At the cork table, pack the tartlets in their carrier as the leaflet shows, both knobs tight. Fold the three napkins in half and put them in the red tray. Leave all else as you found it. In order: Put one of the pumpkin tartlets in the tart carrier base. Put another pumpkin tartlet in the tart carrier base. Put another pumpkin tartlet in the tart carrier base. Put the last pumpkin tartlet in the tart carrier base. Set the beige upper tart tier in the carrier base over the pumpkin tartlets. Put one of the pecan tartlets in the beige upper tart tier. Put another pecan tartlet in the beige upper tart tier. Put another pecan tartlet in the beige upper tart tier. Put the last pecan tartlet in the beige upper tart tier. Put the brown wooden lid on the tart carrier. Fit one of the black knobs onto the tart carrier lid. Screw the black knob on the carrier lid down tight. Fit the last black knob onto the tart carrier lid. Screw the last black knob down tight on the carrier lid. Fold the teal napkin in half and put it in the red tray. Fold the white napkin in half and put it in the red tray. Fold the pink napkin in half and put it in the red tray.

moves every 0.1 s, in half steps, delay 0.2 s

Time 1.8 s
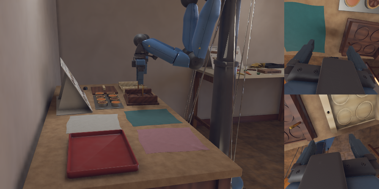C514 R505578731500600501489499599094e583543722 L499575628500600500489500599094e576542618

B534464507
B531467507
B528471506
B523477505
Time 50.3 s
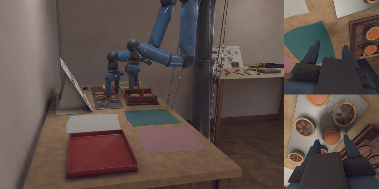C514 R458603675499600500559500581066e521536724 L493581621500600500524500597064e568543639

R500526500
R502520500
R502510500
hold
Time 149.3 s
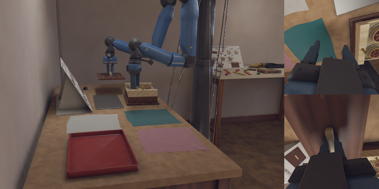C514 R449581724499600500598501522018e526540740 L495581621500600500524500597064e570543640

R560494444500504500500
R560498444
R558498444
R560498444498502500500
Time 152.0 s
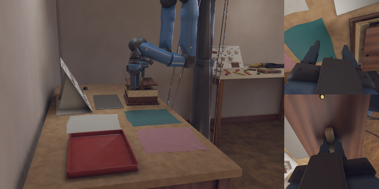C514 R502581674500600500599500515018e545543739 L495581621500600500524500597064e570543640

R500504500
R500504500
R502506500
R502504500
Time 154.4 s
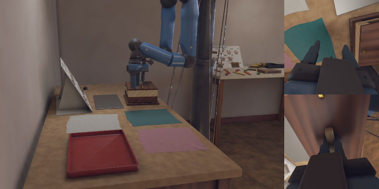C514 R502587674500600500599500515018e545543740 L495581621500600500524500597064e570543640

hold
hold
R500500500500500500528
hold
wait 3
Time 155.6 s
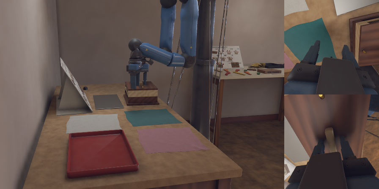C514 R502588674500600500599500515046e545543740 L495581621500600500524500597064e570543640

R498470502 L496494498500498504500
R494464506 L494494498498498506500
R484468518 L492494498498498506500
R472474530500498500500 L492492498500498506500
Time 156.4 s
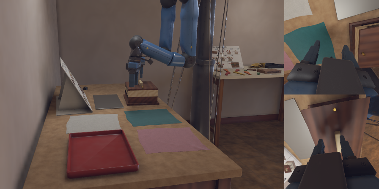C514 R495578682500600500598500520046e544543740 L492578620494600499522503597064e570543640

R444500558502464500500 L488488496498498508500
R444500556500464500500 L488488496498496508500
R444500556500464502500 L486488496498496510500
R444500556502464502500 L486488498500498510500
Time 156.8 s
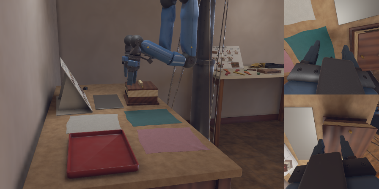C514 R483578694500600500590500543046e544543741 L489575620487599497520506598064e571543640

R444500554502462500500 L486488498500498510500
R442502554500462500500 L486488496498498508500
R440504552500464502500 L488488496498496508500
R440506550502464502500 L486488498498496510500
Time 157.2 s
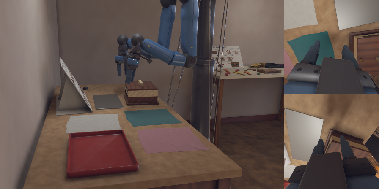C514 R470578707500600500575500566046e540543741 L486573619480598496518508598064e571543640

R440508550502464500500 L486488498498498510500
R440508548500464500500 L488488496498498508500
R438508548500464502500 L488488496498498510500
R438508548502464502500 L486488496498498510500
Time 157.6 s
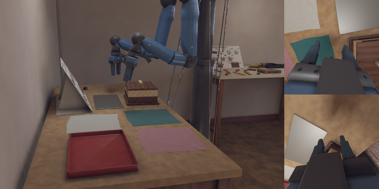C514 R457580718500600500554500584046e532541740 L483570618473596494515510598064e571543640

R438508548502464502500 L486488498498496510500
R440508548500464500500 L488488498500496508500
R442508548500464500500 L488488496500498508500
R444508544500466500500 L488488496498498508500
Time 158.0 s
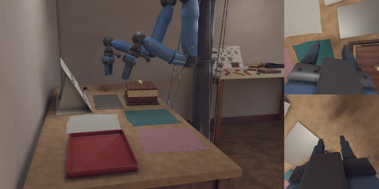C514 R443582728500600500529500596046e522539741 L480568618466594492512513599064e572543640

R450506540500470502500 L490490498498498508500
R456504536502476502500 L490492498498498508500
R462504530502484502500 L494492498500498506500
R468504524500492500500 L494492498500498504500
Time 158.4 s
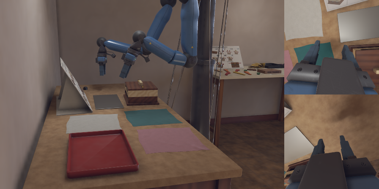C514 R432584738500600499505501600046e512535743 L478566617461592491509514599064e572543641

R476502518500496500500 L494494498498498504500
R482502516
R490500508 L500498500500500502500
R498500502
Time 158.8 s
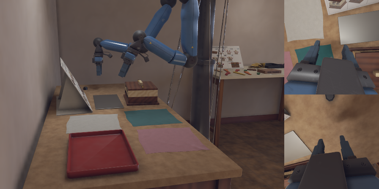C514 R425585743500600500499500600046e505532744 L476564617458590489507515599064e572543641

hold
hold
hold
hold
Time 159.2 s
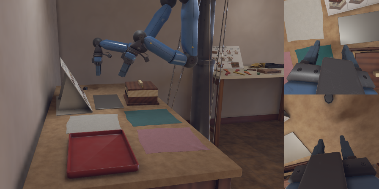C514 R424585744500600500499500600046e504531745 L476564617457590489507515599064e572543641

R500500502
R502500504 B500500502
R502498506500502500500 B500499503
R504498508 B500499504
R504500510500502500500 B500499506
R504500512500504500500 B500499507
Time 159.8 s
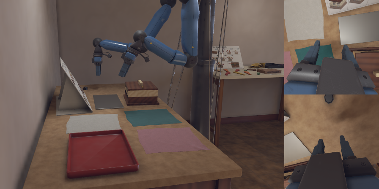C514 R424585744500600500499500600046e504531745 L477564616458590489507515599064e573543641

R506498514 B499498508
R508500516500504500500 B499498509
R508500516500504500500 B499498510
R508498520500504500500 B500498511
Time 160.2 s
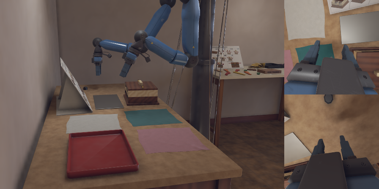C514 R424585744500600500499500600046e504532745 L478564615458590488505515599064e574543641

R507498522500506500500 B500497512
R509500522500506500500 B500497514
R511502525500506500500 B499497515
R512500527500506500500 B499497516
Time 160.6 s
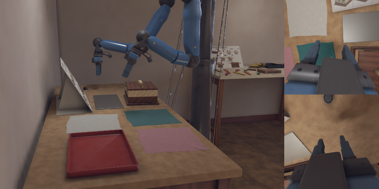C514 R424585744500600500500500600046e504533745 L481564613458590487502515599064e576543642

R512498529500506500500 B499497516
R514498529500506500500 B500497517
R513500531500508500500 B499497518
R513500532500508500500 B499496519
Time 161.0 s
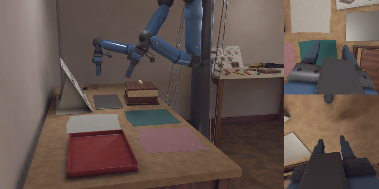C514 R424585744500600499500501600046e504534745 L485564610459590485497515599064e578543644

R514500534500508500500 B499496520
R515500535502508500500 B500496521
R514500537502508500500 B499496521
R516500537500508500500 B499495521
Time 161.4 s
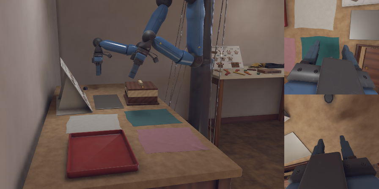C514 R424585744500600499500501600046e504535745 L490564606460590483491515598064e581543645

R517498538500510500500 B499495522
R517498538500510500500 B499495523
R515500540500510500500 B499496524
R517500541500510500500 B499496524
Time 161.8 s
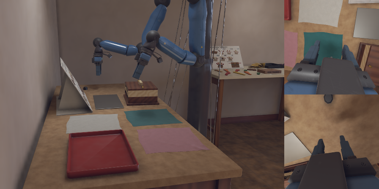C514 R424585744499600500500500600046e504537744 L497564602461590480485515598064e585543648

R516500540500508500500 B499495524
R518500540501508498500 B499495524
R519500541501510498500 B499495524
R518500542500510500500 B499495524
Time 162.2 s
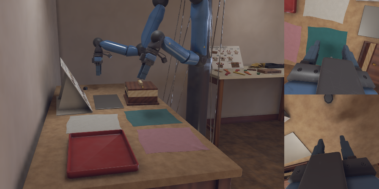C514 R424585744499600499499501600046e504538744 L504564599463590477477515596064e588543651

R517500542500510500500 B499495525
R518500543500510500500 B500495525
R516498541502510501500 B499495524
R516500539502510501500 B499495524
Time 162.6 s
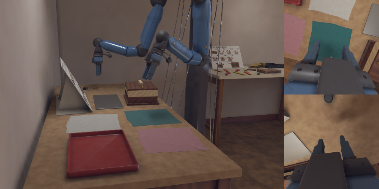C514 R424585744500600499500501600046e503539743 L511564596464590474470515594064e592543654

R517500540500510500500 B499495524
R518500541500510500500 B499495524
R516500541500510500500 B499495524
R516500539500508500500 B499496524
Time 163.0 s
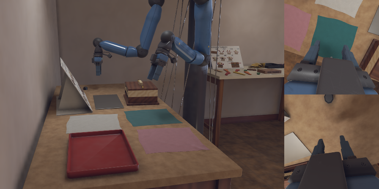C514 R424585744500600499500501600046e503540742 L519564593466590472463515592064e595543657

R516500538501508498500 B499496523
R516498538501510498500 B499496522
R516498537500510500500 B500495522
R515500537500508500500 B500495521
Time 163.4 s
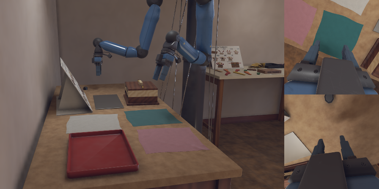C514 R424585744500600499499501600046e503541740 L527564592469590469457515589064e598543661

R516502536502508501500 B499496521
R513500535502508501500 B499496520
R514498533500508500500 B499496519
R514498529500506500500 B499496518
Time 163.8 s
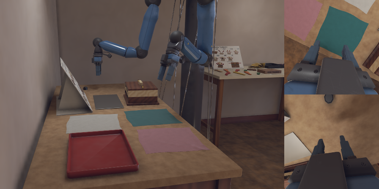C514 R424585744500600500500500600046e503541739 L533564590471590468451515586064e600543664

R512500528500506500500 B499497517
R512500528501506498500 B500497516
R510500527501506498500 B500497516
R509500525500506500500 B499497515
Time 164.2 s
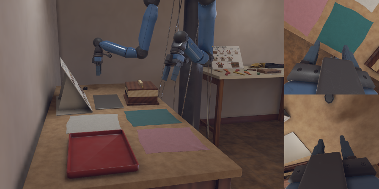C514 R424585744499600499499501600046e503542738 L540564590473590466446515583064e601543667

R508500522500506500500 B499497513
R509498520500506500500 B499498512
R509498520 B500498512
R509500518500504500500 B500498511
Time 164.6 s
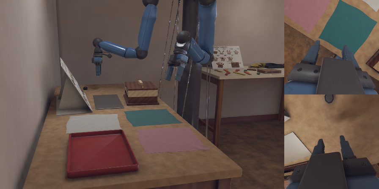C514 R424585744500600500499500600046e502542737 L544564590474590465442515580064e603543670

R505500515 B500498509
R504500511500504500500 B499498508
R504500511 B500499507
R503500511500502500500 B500499505
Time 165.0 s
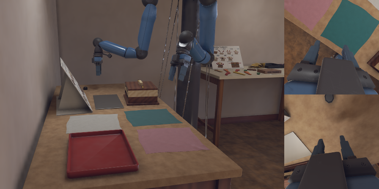C514 R424585743500600499499501600046e502542735 L548564589475590464440515578064e604543671

R503500508 B500499504
R503500506 B499499503
hold
R501498501500502500500
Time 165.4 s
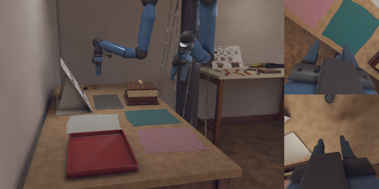C514 R424585743500600499499501600046e502542735 L550564590476590463438515577064e604543672

hold
hold
R497500500
R487504502
